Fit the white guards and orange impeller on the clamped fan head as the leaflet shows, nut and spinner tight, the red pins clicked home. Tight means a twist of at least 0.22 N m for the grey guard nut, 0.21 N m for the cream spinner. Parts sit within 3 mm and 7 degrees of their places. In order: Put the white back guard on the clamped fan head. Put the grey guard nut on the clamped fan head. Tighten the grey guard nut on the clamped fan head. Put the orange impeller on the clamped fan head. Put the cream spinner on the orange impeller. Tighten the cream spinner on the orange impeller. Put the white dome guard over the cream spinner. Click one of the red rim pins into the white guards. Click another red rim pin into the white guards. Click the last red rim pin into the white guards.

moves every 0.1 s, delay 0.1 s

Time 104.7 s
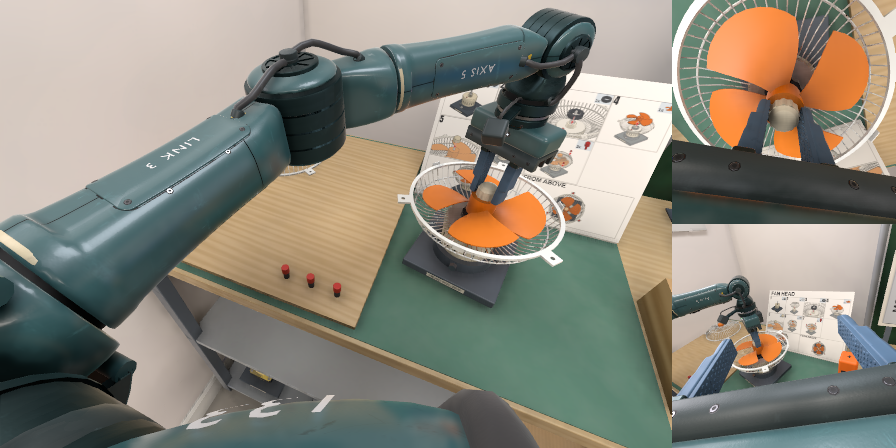C545 R601519270489507599599492512110e605590208 L556578347498600502447498585031e486530321 E523545

L500500500499500500508
L500500500500500499500
hold
L500500500500496500500
L501500500500478500500
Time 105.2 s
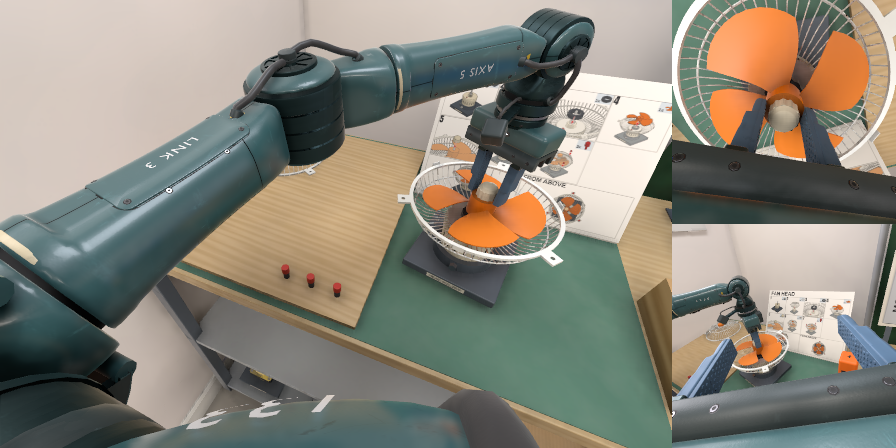C545 R601519270489507599599492512110e605590208 L556578347499600501448498585039e486530321 E523545

L501500500500459500500
L500500500500449500500
L500500500499447500500
L500500500499447500500
L500500500500447500500
